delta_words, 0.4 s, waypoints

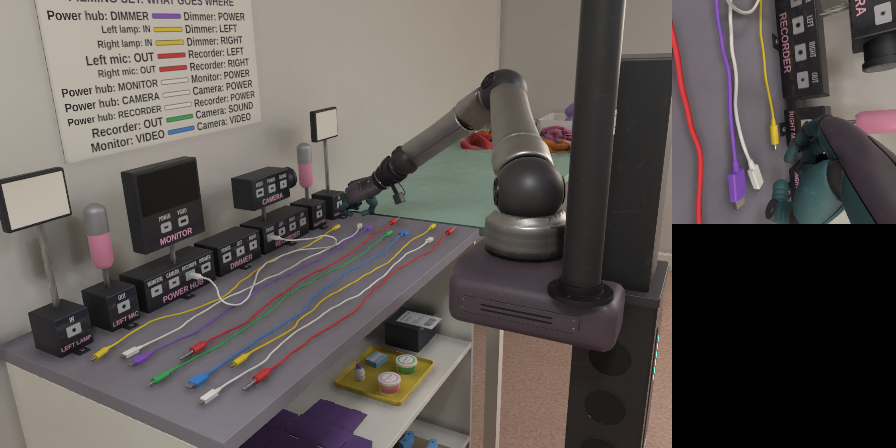R 36 482 1612, -10 82 56, -99 -4 -12, 11, tips 18 29 106, 18 66 108, 7 44 74, -10 40 66, -21 40 59. Base. Camera 519, -1 30 95, 100 5 0

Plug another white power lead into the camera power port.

R right 1 down 15 away 1 tipaway 0 open 1t500499500i500500500m500500500r500500500l500500499 B500500500
